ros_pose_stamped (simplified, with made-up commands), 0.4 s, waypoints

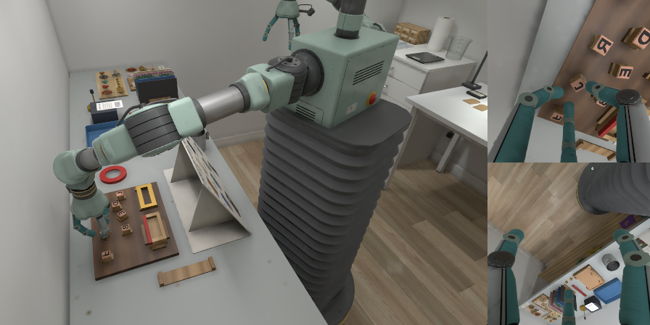R 409 -193 1214, 0 0 -100, 0 100 0, 142, tips 0 -82 147, 71 41 147, -71 41 147. L 262 706 863, 0 0 -100, 63 -77 0, 33, tips 0 38 147, 15 -9 147, -15 -9 147. Base. Camera -451 821 1591, 58 -55 -61, -67 -74 4
right_pose: {position: {x: 0.4087, y: -0.1925, z: 1.2143}, orientation: {x: 0.000, y: -1.000, z: 0.000, w: 0.001}}
right_gripper: {position: 0.1421}
right_thumb: {thumb_x: 0.0000, thumb_y: -0.0818, thumb_z: 0.1467}
right_index: {index_x: 0.0707, index_y: 0.0408, index_z: 0.1467}
right_middle: {middle_x: -0.0707, middle_y: 0.0408, middle_z: 0.1467}
left_pose: {position: {x: 0.2620, y: 0.7063, z: 0.8632}, orientation: {x: -0.942, y: -0.336, z: 0.001, w: 0.001}}
left_gripper: {position: 0.0328}
left_thumb: {thumb_x: 0.0000, thumb_y: 0.0377, thumb_z: 0.1467}
left_index: {index_x: 0.0155, index_y: -0.0086, index_z: 0.1467}
left_middle: {middle_x: -0.0155, middle_y: -0.0086, middle_z: 0.1467}
base: {forward: 0.0000, left: 0.0000, turn_left: 0.000}

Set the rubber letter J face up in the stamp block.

right_pose: {position: {x: 0.4087, y: -0.1926, z: 1.2143}, orientation: {x: 0.000, y: -1.000, z: 0.000, w: 0.001}}
left_pose: {position: {x: 0.2667, y: 0.7006, z: 0.8372}, orientation: {x: -0.940, y: -0.341, z: -0.001, w: -0.001}}
left_gripper: {position: 0.0333}
left_thumb: {thumb_x: 0.0000, thumb_y: 0.0381, thumb_z: 0.1470}
left_index: {index_x: 0.0152, index_y: -0.0090, index_z: 0.1471}
left_middle: {middle_x: -0.0152, middle_y: -0.0090, middle_z: 0.1471}
base: {forward: -0.0002, left: 0.0001, turn_left: 0.000}
